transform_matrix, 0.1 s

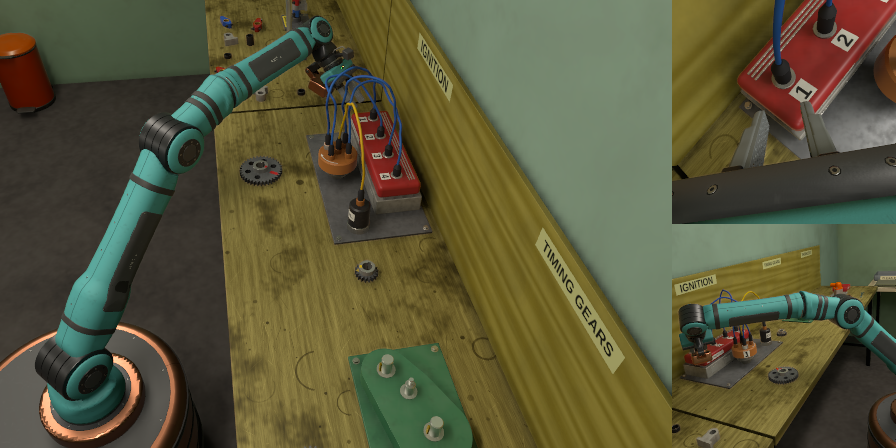R 873 555 963, 50 -44 -75, -65 -76 2, 35. Camera 513 -836 1884, 16 69 -71, 98 -19 3
matrix: 0.573 -0.653 0.495 0.873 -0.478 -0.757 -0.445 0.555 0.666 0.018 -0.746 0.963; gripper: 0.035

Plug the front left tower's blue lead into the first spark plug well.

matrix: 0.570 -0.704 0.423 0.838 -0.547 -0.710 -0.444 0.604 0.613 0.022 -0.790 0.960
